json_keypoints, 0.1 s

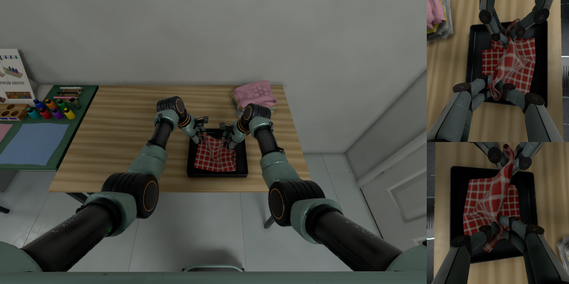R 632 -53 924, 18 39 -90, 98 0 19, 0, tips 0 -6 144, 12 8 145, -12 7 145. L 646 46 943, 18 -39 -90, -98 0 -20, 0, tips 0 3 142, 12 -6 145, -12 -6 144. Base. Head 0 54. Camera 128 0 1630, 58 0 -81, 0 -100 0
{"right": {"points": [610.6, -99.9, 1032.2, 622.3, -53.0, 921.8, 642.0, -53.1, 925.7], "thumb": [0.0, -6.2, 143.5], "index": [11.5, 7.5, 145.4], "middle": [-11.5, 7.1, 145.4]}, "left": {"points": [624.4, 93.3, 1051.2, 636.2, 46.0, 941.1, 655.8, 46.0, 945.0], "thumb": [0.0, 3.2, 141.8], "index": [11.5, -5.7, 145.1], "middle": [-11.5, -5.9, 144.4]}, "base": [0.0, 0.0, 0.000], "head": [-0.001, 0.948]}

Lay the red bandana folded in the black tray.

{"right": {"points": [612.9, -99.8, 1024.9, 629.3, -53.0, 915.1, 648.7, -53.1, 919.9], "thumb": [0.0, 1.4, 140.1], "index": [11.5, 0.3, 142.3], "middle": [-11.5, 0.0, 142.2]}, "left": {"points": [627.8, 93.2, 1042.9, 644.2, 45.9, 933.4, 663.7, 45.9, 938.1], "thumb": [0.0, -14.3, 131.1], "index": [11.5, 11.0, 136.2], "middle": [-11.5, 9.4, 136.9]}, "base": [-0.2, 0.0, 0.000], "head": [-0.001, 0.947]}
